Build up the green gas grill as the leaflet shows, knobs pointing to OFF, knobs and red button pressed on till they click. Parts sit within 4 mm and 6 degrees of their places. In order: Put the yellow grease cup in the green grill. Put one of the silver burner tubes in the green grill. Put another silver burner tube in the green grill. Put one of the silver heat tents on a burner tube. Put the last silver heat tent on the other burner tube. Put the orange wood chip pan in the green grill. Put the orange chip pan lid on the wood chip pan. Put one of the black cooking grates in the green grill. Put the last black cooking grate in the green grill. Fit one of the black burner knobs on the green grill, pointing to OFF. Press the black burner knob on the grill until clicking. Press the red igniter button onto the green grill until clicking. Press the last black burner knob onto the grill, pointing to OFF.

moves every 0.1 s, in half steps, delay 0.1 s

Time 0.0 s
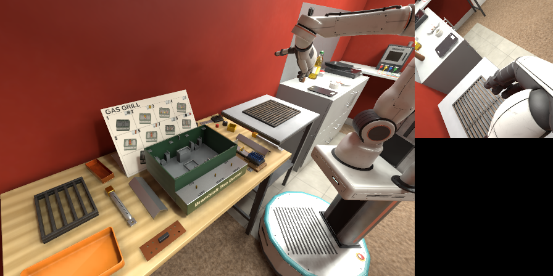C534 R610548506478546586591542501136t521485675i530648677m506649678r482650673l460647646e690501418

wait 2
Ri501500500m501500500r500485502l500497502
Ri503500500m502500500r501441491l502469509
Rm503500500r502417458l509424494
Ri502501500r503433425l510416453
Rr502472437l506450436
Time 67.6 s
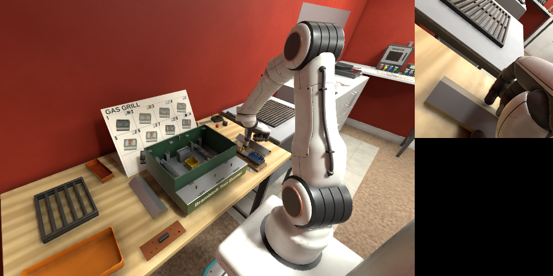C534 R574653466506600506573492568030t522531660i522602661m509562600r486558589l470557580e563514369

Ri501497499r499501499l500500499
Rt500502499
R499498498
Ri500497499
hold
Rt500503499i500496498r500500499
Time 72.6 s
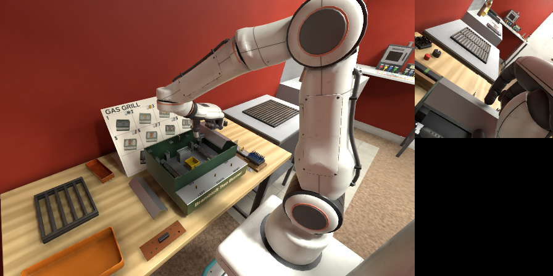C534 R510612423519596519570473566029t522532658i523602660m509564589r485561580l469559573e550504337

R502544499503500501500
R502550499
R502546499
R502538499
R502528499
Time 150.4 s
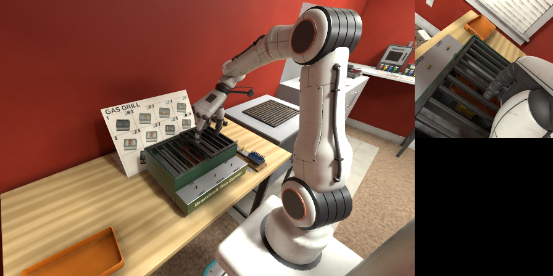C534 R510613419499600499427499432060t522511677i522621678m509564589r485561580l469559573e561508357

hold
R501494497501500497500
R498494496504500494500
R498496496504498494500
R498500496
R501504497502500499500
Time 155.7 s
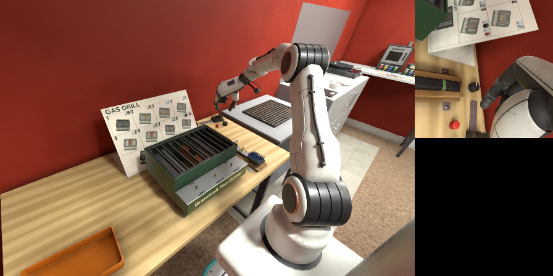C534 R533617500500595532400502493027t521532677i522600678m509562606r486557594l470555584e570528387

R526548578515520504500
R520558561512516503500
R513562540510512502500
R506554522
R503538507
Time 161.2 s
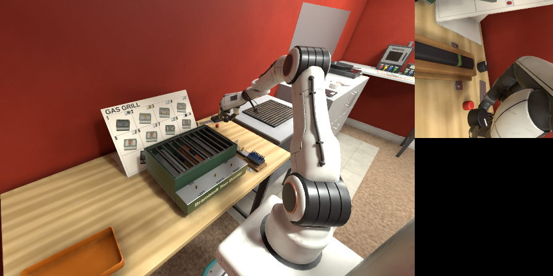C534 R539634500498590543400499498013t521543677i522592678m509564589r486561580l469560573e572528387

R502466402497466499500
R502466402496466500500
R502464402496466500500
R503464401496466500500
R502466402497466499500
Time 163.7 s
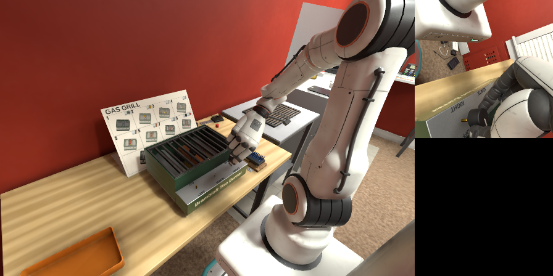C534 R537622395459590511471499404013t521543677i522592678m509564589r486561580l469560573e572501337

R499498498
hold
hold
hold
R501500502
hold
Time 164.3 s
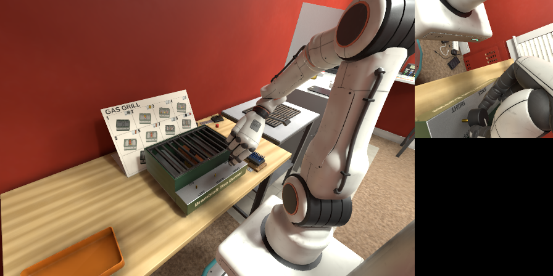C534 R537622395459590512471499404013t521543677i522592678m509564589r486561580l469560573e572501337

hold
R502500499
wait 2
R500502500
R499506503497500499500
R500508504
R501510502
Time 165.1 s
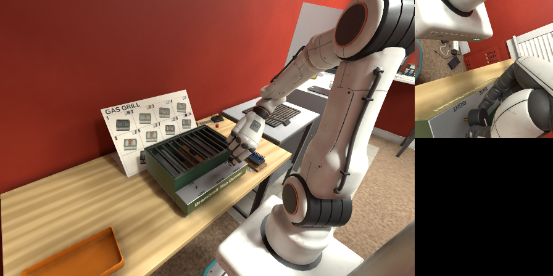C534 R537623395459591511471499404013t521543677i522592678m509564589r486561580l469560573e572502339

R500510500
R500510500
R500510500
R502510499
R502510499
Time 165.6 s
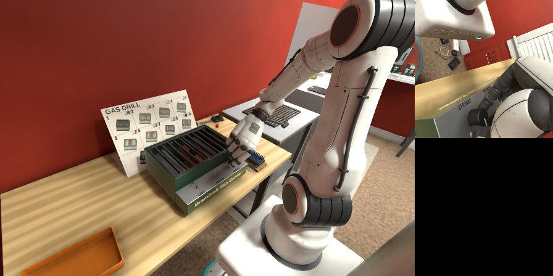C534 R537626396459591510471498404013t521543677i522592678m509564589r486561580l469560573e572502342

R500508500
R499506498
R501508497
R500498500
R500498500
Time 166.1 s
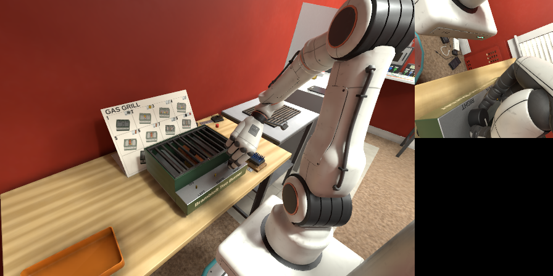C534 R537628396459591511471498404013t521543677i522592678m509564589r486561580l469560573e572502343

hold
hold
hold
Rt504518495
Rt502513497i501487497
Rt500504499i500496499
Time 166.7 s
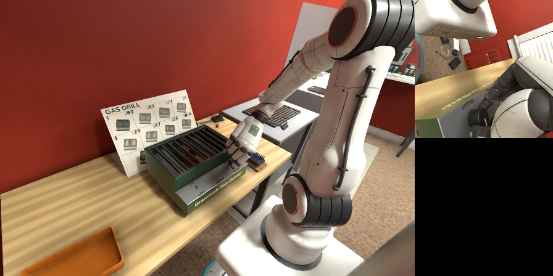C534 R537628396459591511471498404013t521543677i522592678m509564589r486561580l469560573e572502343

Rt499499500i500501500
Rt500499500i501501500
Rt500498500i501501500
Rt500498500i500502500
Rt501493500i500505500m500499503r500499502l500499502
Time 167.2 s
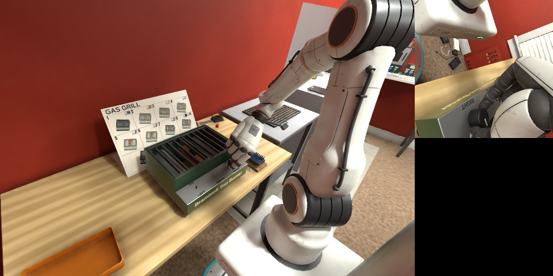C534 R537628396459591511471498404017t521541677i523595678m509564589r486561580l469560573e572502343

Ri499505500m500498509r500497505l501497504
Ri499502500m500497511r500495506l502496506
Rt500499500i499499500m499499510r500498508l501498507
Rm499500507
Rm500500503r500501505l500501504
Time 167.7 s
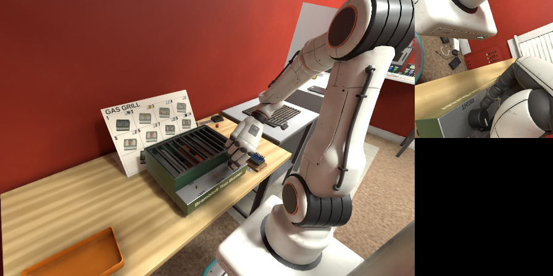C534 R537628396459591511471498404024t521535677i521599678m509561602r486557589l470556580e572502343

Rm500501503r500500503l501500503
Rr500500503
hold
Rl500500501
hold
R499496498
R499482498
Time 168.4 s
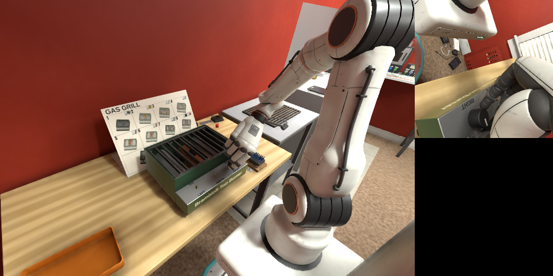C534 R537628396459591511471498404024t521535677i521599678m509562605r486558594l470556585e572502343

R502468499
R502458499
R500454500
R500462500
R500476500
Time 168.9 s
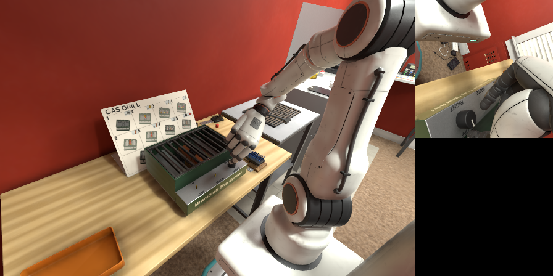C534 R537619396459591511471499404024t521535677i521599678m509562605r486558594l470556585e572501337

R500488500
hold
hold
hold
Rt508504500i500505500m500500502r500499500
Rt542522495i500529500m499500523r500496509l500500502
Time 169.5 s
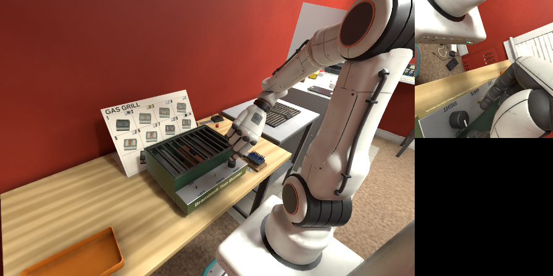C534 R537616396459591511471498404024t521535677i521599678m509562605r486558594l470556585e572501335

Rt567551477i505568487m496544566r497513550l499502527
Rt561574454i514589464m493620558r491575575l488536559
Rt521582440i512563467m499645509r489638538l474599545
Rt483564452i510527480m502596474r493627488l474607507
Rt486528477i505511489r500554479l486567480
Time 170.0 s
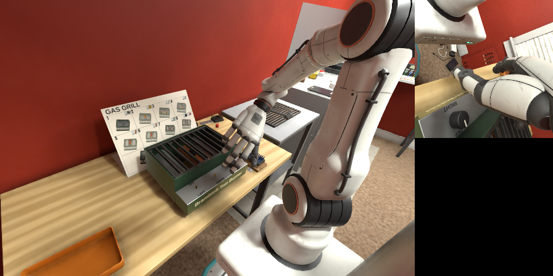C534 R537616396459591510471498404049t602615630i533692649m503678673r477637673l457600648e572501335

R500500500t495505496i501500501m501509492r501512490l499518487
Rt502485511i490466526m499476515r501485511l500505495
Rt490467519i486418542m499399523r503433522l503470517
Rt472450515i490387527m502360476r508376490l516412510
Rt456442498i498409506m504394435r509388436l523395468
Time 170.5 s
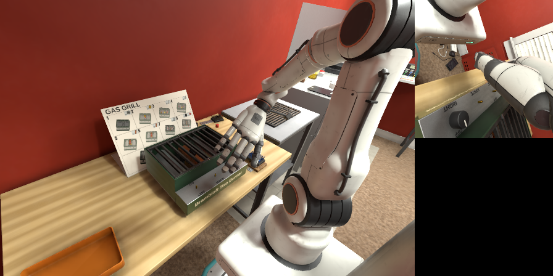C534 R537616396459591511471498404014t582628621i526660672m505668674r477668665l444660634e572501335

Rt462454489i503450494m504459439r504443428l517431439
Rt476473492i501485496l511481453
Rt488489495i501494498m500499493r501500489
Rt495497497i501494498r500500496l501501495
R502508499t497498497i500498500
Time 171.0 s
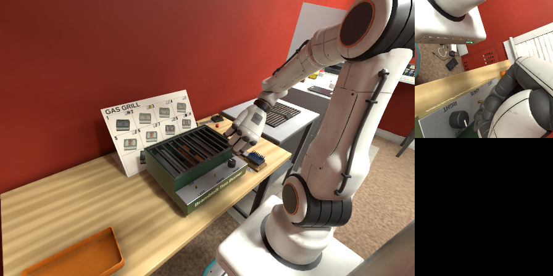C534 R537616396459591511471498404000t533565616i524568677m509562607r486557596l468555587e572501335

R504522500r500500499
R504530500
R502528499i500502501
R502524499
R500520500
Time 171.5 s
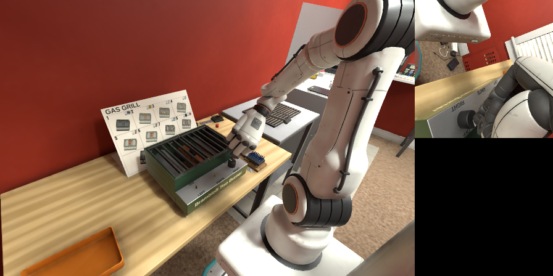C534 R537621396459591510471498404000t530563614i525566676m509562606r486557594l469556585e572502339

R500522500
R500528500499502498500i500501500
R500532500
R498538501i500499500
R498542501
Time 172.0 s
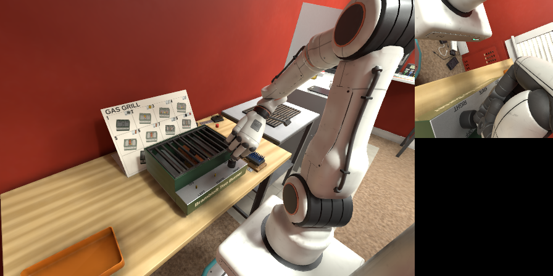C534 R538622396459590511470498405000t530563614i525567676m509562606r486557594l469556585e572502340

R498546501i500499500
Ri500502501
R499502503500500500500
Ri499504501
hold
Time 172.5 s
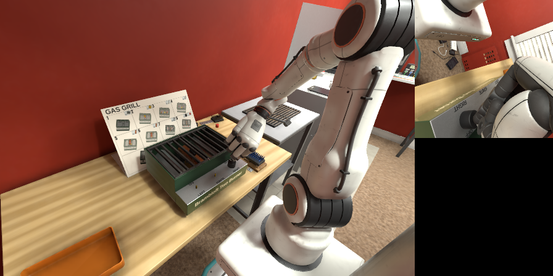C534 R538622396458590510470497405000t530563614i525566676m509562606r486557594l469556585e572502339

R500502500i500503501
hold
Ri499504501
R500500500
R499498498
R499488498i499505502
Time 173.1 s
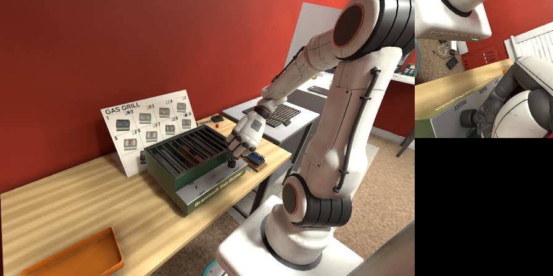C534 R537622396458590511470497405000t530562614i525566676m509562606r486557594l469556585e572502340

R500474500i499504501
R500462500i500501500
R500454500
R500456500i500498499
R500464500i500498499
